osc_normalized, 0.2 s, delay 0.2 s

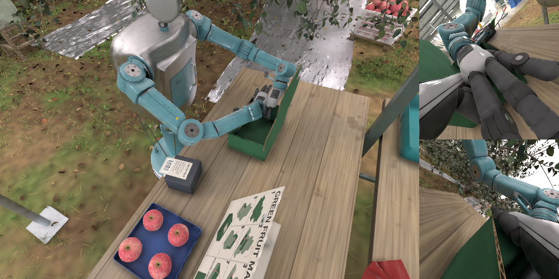R 519 120 35, 1 47 -88, 5 88 47, 29, tips 54 104 74, 27 144 97, 4 153 102. L 569 84 25, 0 1 -100, 4 100 1, 17, tips 15 -32 123, 21 -64 125, 4 -64 124. Base. Camera 698 -720 810, -32 54 -78, 89 44 -6

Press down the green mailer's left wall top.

[-0.001, -0.003, 0.115, 0.000, 0.000, 0.000, 0.38, 0.010, -0.007, 0.000, 0.000, 0.000, 0.000, 0.000, 0.000, 0.000, 0.000, 0.000, 0.000, 0.000, 0.000, 0.000, 0.55, -0.001, 0.012, -0.001, 0.000, 0.000, 0.000, 0.000, 0.000, 0.000, 0.000, 0.000, 0.000]
